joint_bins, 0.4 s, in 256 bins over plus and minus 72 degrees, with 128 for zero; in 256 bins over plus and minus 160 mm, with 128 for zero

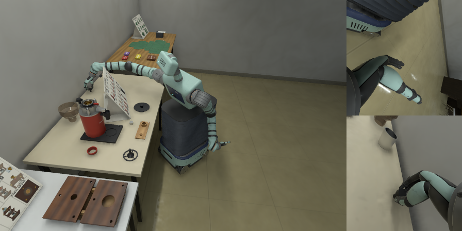R joints 73 91 -48 46 132 -67 -14, 637 -639 762, 0 0 -100, 100 4 0, 19, tips 13 22 104, 19 54 106, 4 54 105. L joints -21 -9 32 93 20 -122 -39, -131 396 443, -89 44 7, 31 49 82, 81, tips 13 10 103, 18 -89 104, 3 -90 105. Torso joints 45. Base. Camera 1027 922 1633, -53 -58 -62, -77 64 5

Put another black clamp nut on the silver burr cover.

141 135 133 125 130 104 135 13 128 128 128 128 128 128 128 128 128 128 128 128 128 128 128 128 255 128 128 128 128 128 128 128 128 128 128 128 128 128
